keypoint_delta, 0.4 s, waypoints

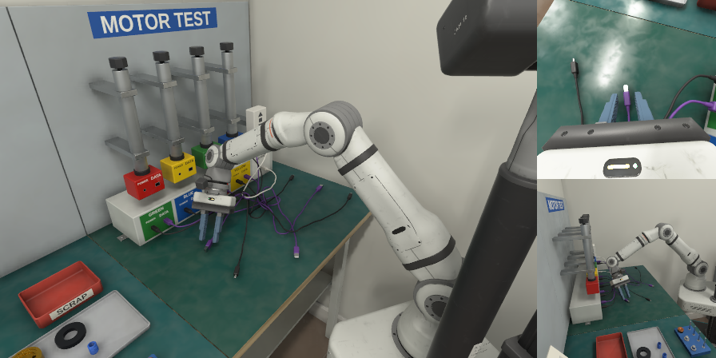R -168 586 710, -14 83 -54, -97 0 25, 30. Base. Camera 616, 0 49 87, 100 0 0

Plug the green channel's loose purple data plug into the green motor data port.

R499513500501498499501498498 B501500500
